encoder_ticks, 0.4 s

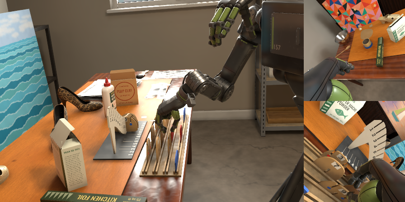R joints 23 16 -35 107 -16 -106 52, 472 -199 105, -5 -21 -98, 87 -49 6, 13, tips 15 33 124, 24 61 125, 6 61 125, -10 40 66, -22 38 59. L joints 115 50 -76 114 85 -98 63, 444 185 484, 0 0 -100, -100 0 0, 96, tips 15 12 123, 21 -106 124, 4 -106 125, -13 -107 122, -28 -104 102. Torso joints 455. Base. Camera 967 943 625, -34 -89 -31, -92 38 -8
2305,2228,1651,3267,1867,843,2638,13,15,33,124,24,61,125,6,61,125,-10,40,66,-22,38,59,3352,2612,1188,3340,3011,937,2761,96,15,12,123,21,-106,124,4,-106,125,-13,-107,122,-28,-104,102,455,0,0,2048

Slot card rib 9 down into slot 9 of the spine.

2279,2226,1645,3228,1854,893,2667,6,14,37,124,24,56,125,6,57,125,-10,40,65,-21,39,59,3352,2612,1188,3340,3011,937,2761,96,15,12,123,21,-106,124,4,-106,125,-13,-107,122,-28,-104,102,455,0,0,2048
